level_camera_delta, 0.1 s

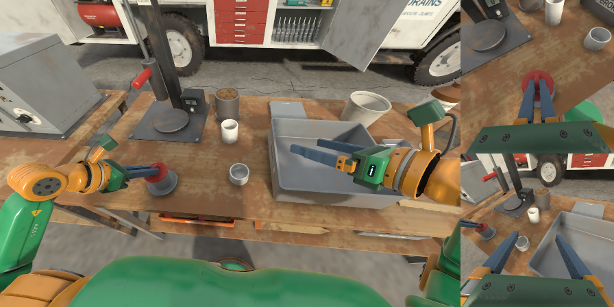R 181 263 227, -47 50 73, 88 24 40, 80. L -238 398 248, 33 76 56, 85 2 -52, 9. Camera 492, 0 79 62, 100 0 0

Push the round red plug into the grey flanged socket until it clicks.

R498500503500500500500 L498502504500500500491
